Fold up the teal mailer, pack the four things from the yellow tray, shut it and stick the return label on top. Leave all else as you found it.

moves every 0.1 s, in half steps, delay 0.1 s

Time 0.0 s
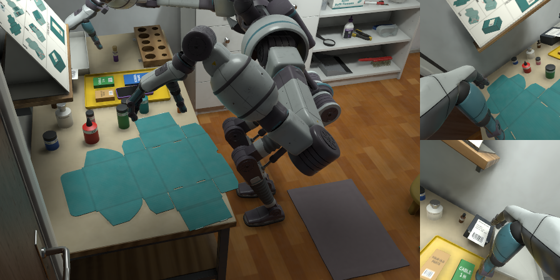C541 R375734651500600500402500480119t521486652i530630654m506630655e429725759 L466706519500600500598500520119t521513652i530370654m506370654e578721494

hold
B499501500
B498503500
B496506501
B493509501
B490513501
B488516501
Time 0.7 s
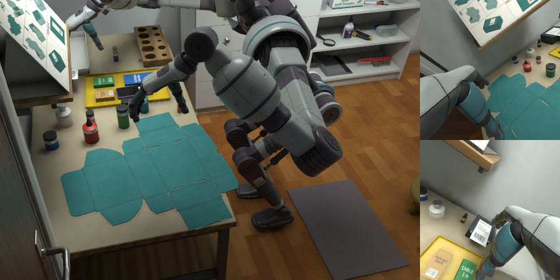C541 R377734649500600500402500480119t521486652i530630654m506630655e433725756 L468707516500600500598500520119t521513652i530370654m506370654e581721491

B486519501
B484521502
B482524502
B480526502
B478529502
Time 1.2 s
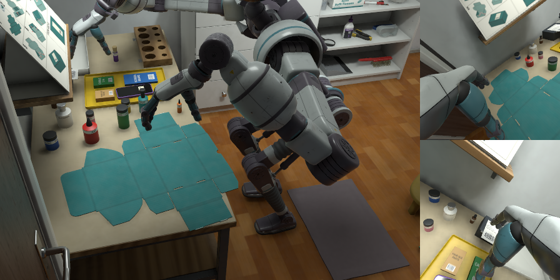C541 R386734639500600500402500479119t521486652i530630654m506630655e440725748 L478706508500600500598500521119t521513652i530370654m506370654e591721484

B477531503
B475533503
B474535503
B473536503
B472538503
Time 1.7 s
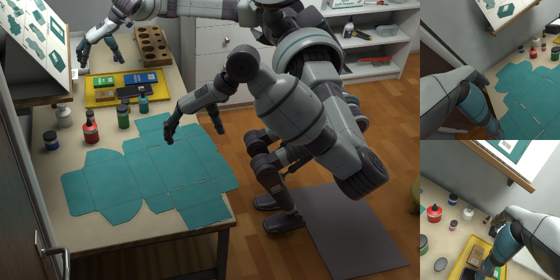C541 R402734624500600500402500478119t521486652i530630654m506630655e455725733 L495707493500600500598500522119t521513652i530370654m506370654e608721470

B470539503
B470540503
B469540503
B469540503
B469541503
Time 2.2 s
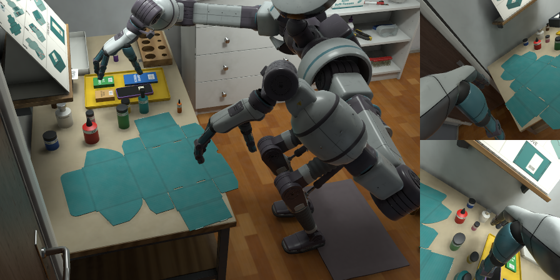C541 R424734603500600500403500477119t521486652i530630654m506630655e478725711 L519707473500600500597500523119t521513652i530370654m506370654e634721450

B470541504
B470540504
B470539503
B470539503
B471538503
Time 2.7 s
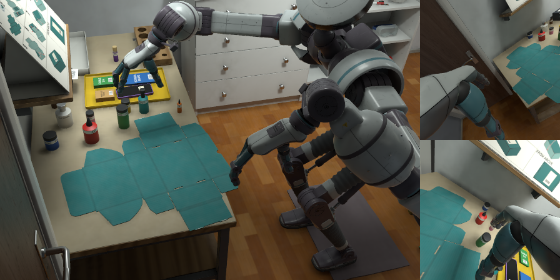C541 R443734585500600500403500476119t521486652i530630654m506630655e493725695 L539707456500600500597500524119t521513652i530370654m506370654e652721437

B473537503
B474535503
B475533503
B476531503
B478529502
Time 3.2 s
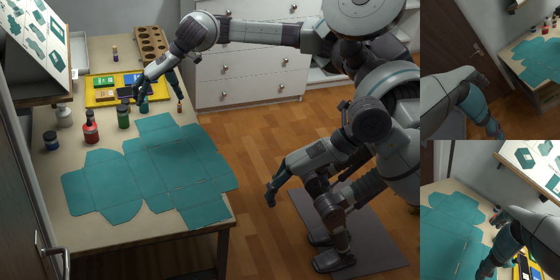C541 R462734568500600500403500475119t521486652i530630654m506630655e511725679 L560707440500600500597500525119t521513652i530370654m506370654e673721422

B480527502
B482524502
B484521502
B486518501
B488516501
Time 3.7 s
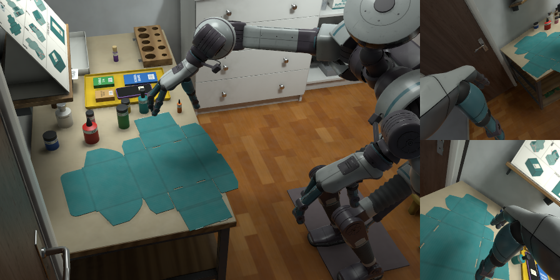C541 R476734556500600500403500474119t521486652i530630654m506630655e524725667 L574707429500600500597500526119t521513652i530370654m506370654e687721411

B490513501
B493510501
B495507501
hold
hold
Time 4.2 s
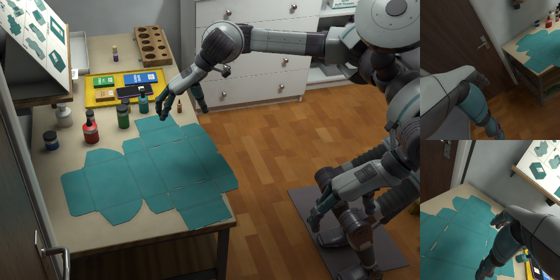C541 R482734550500600500403500474119t521486652i530630654m506630655e530725661 L581706423500600500597500526119t521513652i530370654m506370654e694721407

hold
hold
hold
hold
hold
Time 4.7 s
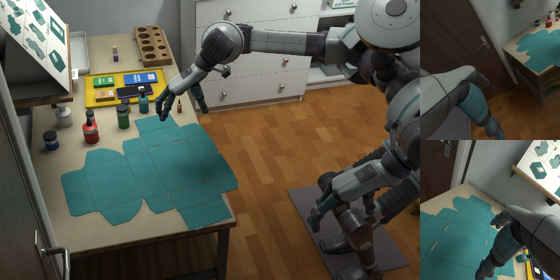C541 R482734550500600500403500474119t521486652i530630654m506630655e530725661 L581706424500600500597500526119t521513652i530370654m506370654e694721407

hold
hold
R500496500 L500496500
R500484500e503474506 L501486501e500488500
R501470501e506452508 L501472501e501474501
R501454501e507440510 L503458500e504458501
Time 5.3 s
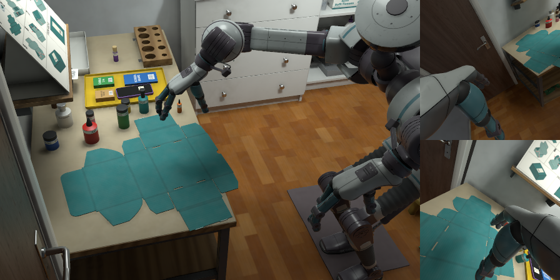C541 R482730550500600500403500474119t521486652i530630654m506630655e530720662 L581703424500600500597500526119t521513652i530370654m506370654e694718407

R501450501e506440505 L503450500e507446501
R500444500499500501500e506438503 L500444500e508440500
R500450500e507444504 L499452501e507444501
R500454500e507446504 L500454500499500501500e509448502
R500458500e506446503 L500456500e509452502
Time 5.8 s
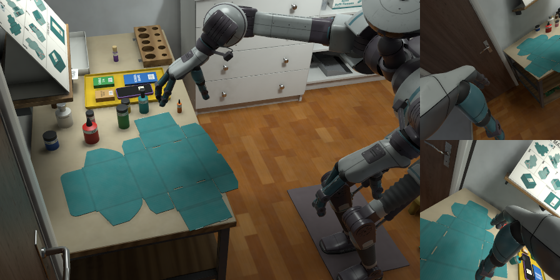C541 R482717550500600500404500474119t521486652i530630654m506630655e532704663 L581690424500600499597500526119t521513652i530370654m506370654e696703407

R500458500e504452501 L500460500e506456503
R500466500e504460501 L500466500e504462501
R500468500e504462501 L499466499e504462501
R500470500e504462501 L500468500e504464501
R499466501e504462501 L500468500e504462501
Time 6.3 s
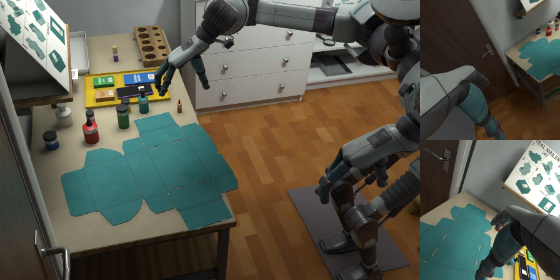C541 R482708550500600500403500474119t521486652i530630654m506630655e533693663 L581680424499600499597501526119t521513652i530370654m506370654e698692407

R500468500e504464501 L500472500e504466501
R500468500e506464500 L500470500e504464501
R500464500e506456500 L500462500e507456501
R500460500e507452501 L500460500e507450501
R500462500e507450501 L500460500e507448501
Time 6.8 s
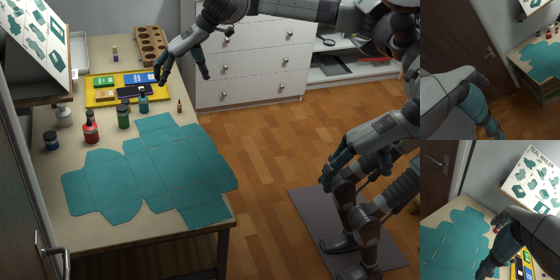C541 R482698550500600500403500474119t521486652i530630654m506630655e535682664 L581671424499600499597501526119t521513652i530370654m506370654e700680407

R500466500e509450502 L500464500e506454503
R497476500e507458504 L497474500e504466501
R497492500501500499500e504478501 L497490500501500499500e501482499
R500506500e501496501 L497502500e500496500
hold
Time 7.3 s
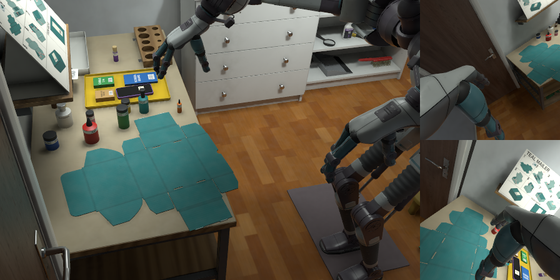C541 R482694550500600500403500474119t521486652i530630654m506630655e536674664 L581666424500600500597500526119t521513652i530370654m506370654e700673408

R500498500
hold
hold
hold
R501500496497500497500
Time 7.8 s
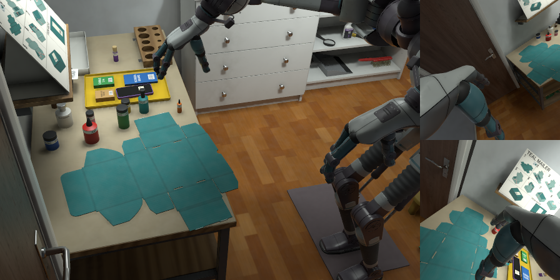C541 R482694550500600500404500474119t521486652i530630654m506630655e536674664 L581666424500600500597500526119t521513652i530370654m506370654e700673408

R505504491493500496500
R511506488490500493500e502504504
R516508482485502489500e502504504
R520508478481502485500e502508504
R523512472475502483500e503514508
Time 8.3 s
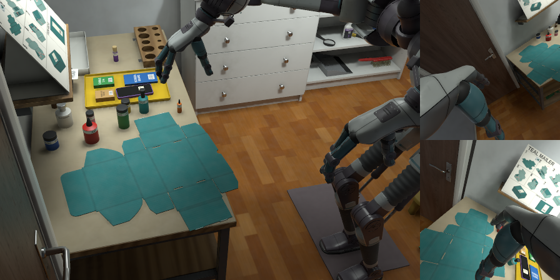C541 R486696546508599490403505474119t521486652i530630654m506630655e536676665 L581666424500600500597500526119t521513652i530370654m506370654e700673408

R527510468472504480500e505514513
R533508465469506474500e505516513 L500498500
R538506462466506469500e505520513
R542500460462508465500e506524514
R544492459459510462500e508526518
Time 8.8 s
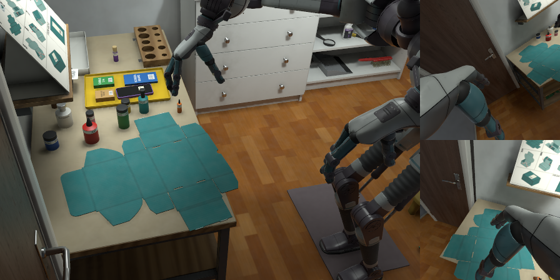C541 R494697536527590465405519476119t521486652i530630654m506630655e537679667 L581666424500600500597500526119t521513652i530370654m506370654e700673408

R545484460456514457500e509526519
R545476460454516450500e509528519
R544464461454516444500e511530521
R538456467451518438500e512532522
R532446475451520433500e514530524
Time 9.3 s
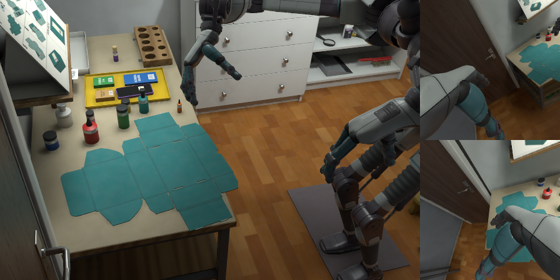C541 R507689524551551431416548475119t521486652i530630654m506630654e539686671 L581666424500600500597500526119t521513652i530370654m506370654e700673408

R522440482450522427500e515534525
R509432490452524423500e517536523
R496428502453524416500e518536525
R481428512452524410500e520534529
R463432523454524406500e519536526
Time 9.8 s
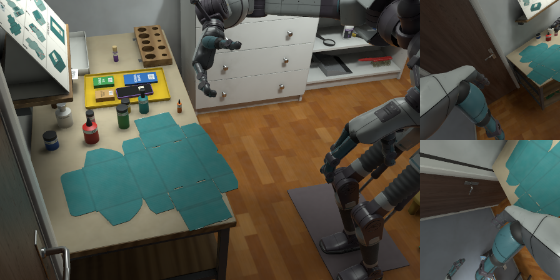C541 R510669520544481412456580460119t521486652i530630654m506630654e543693678 L581666423500600500597500526119t521513652i530370654m506370654e700673408

R449438532454524403500e521536527
R437446542454522403500e521532525
R428454548455520404500e521530525
R423458551455518407500e516524518
R420464551457516411500e513518515
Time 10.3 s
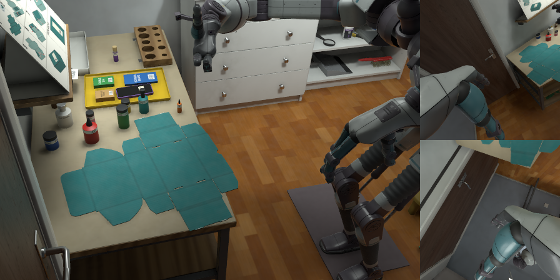C541 R492652530485432428515570431119t521486652i530630654m506630654e548701684 L581666424500600500597500526119t521513652i530370654m506370654e700673408

R420474551458514415500e510516509
R419484553460512417500e509516508
R420498551461512418500e507514507
R423512551463512419500
R430526550464512418500
